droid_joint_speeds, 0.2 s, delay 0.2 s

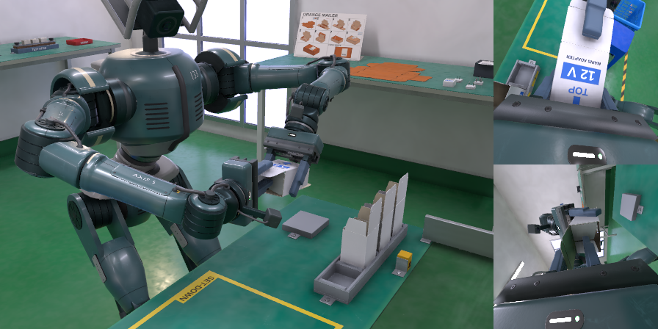R joints 95 40 -111 72 12 76 -17, 506 -88 215, -26 96 -2, 4 -1 -100, 27. L joints 97 32 -92 99 -75 46 -12, 493 -37 170, 17 -69 -70, -97 -25 0, 63. Torso joints 254. Base. Camera 1119 -759 589, -65 66 -36, 71 70 1

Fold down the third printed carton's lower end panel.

[-0.20, -0.02, 0.05, -0.14, 0.06, 0.13, -0.12, 0.75, 0.00, 0.00, 0.00, 0.00, 0.00, 0.00, 0.00, 0.46, 0.000, 0.000, 0.000, 0.00]
